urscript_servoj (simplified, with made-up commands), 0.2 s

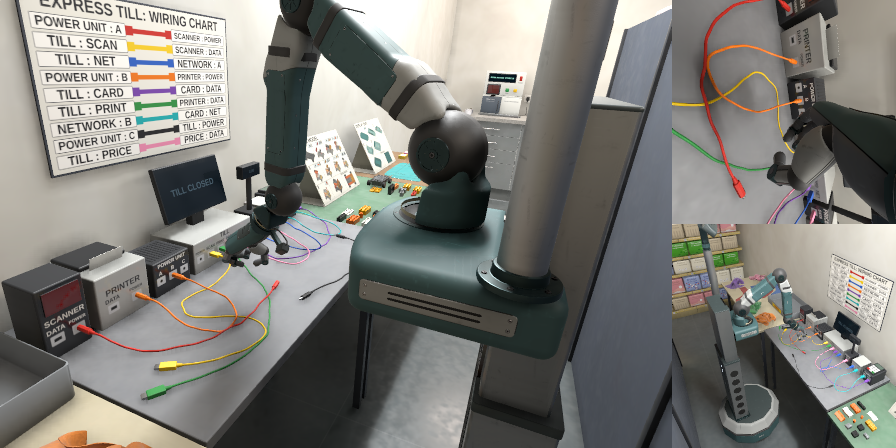R joints 13 47 130 -36 -47, 496 -116 884, 9 -48 -88, 91 39 -12, 10, tips 17 29 107, 17 65 108, 6 43 74. Torso joints 752. Base. Camera -24 630 1343, 35 -87 -36, -92 -39 5
servoj([0.2277, 0.8182, 2.2711, -0.6353, -0.8275])
rq_move(228)
set_thumb([0.017, 0.029, 0.107])
set_index([0.017, 0.065, 0.108])
set_middle([0.006, 0.043, 0.074])
set_torso([0.752])
set_base([0.000, 0.000, 0.0000])

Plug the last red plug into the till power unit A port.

servoj([0.3416, 0.8818, 2.2709, -0.7491, -0.7777])
rq_move(227)
set_index([0.017, 0.066, 0.108])
set_base([0.000, 0.000, -0.0004])
